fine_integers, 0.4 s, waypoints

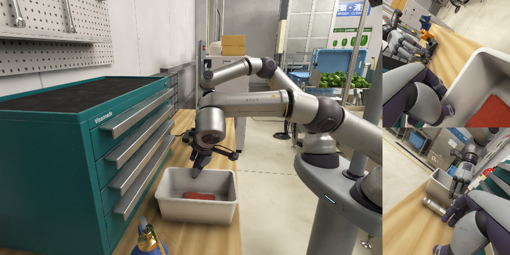R 585 -128 103, 6 16 -98, 29 94 17, 46, tips 16 20 137, 25 83 138, 6 83 138, -11 30 88. L 654 69 76, 33 -12 -94, 34 94 0, 0, tips 17 -42 137, 23 -59 137, 5 -58 138, -11 -28 70. Camera 747 703 464, -12 -94 -33, -99 12 -1
58505,-12782,10350,4604,30621,2646,4638,1625,2001,13670,2534,8280,13796,550,8298,13755,-1087,3039,8800,65405,6922,7630,4793,27454,-908,16,1687,-4203,13656,2312,-5916,13740,550,-5822,13768,-1098,-2754,7041

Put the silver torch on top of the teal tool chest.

58502,-12783,10350,4602,30621,2646,4647,1635,1969,13696,2506,8326,13790,550,8302,13751,-1095,3043,8815,65400,6912,7587,4789,27467,-893,1755,1678,-3247,13652,2427,-6927,13737,550,-6976,13762,-1098,-2804,7691
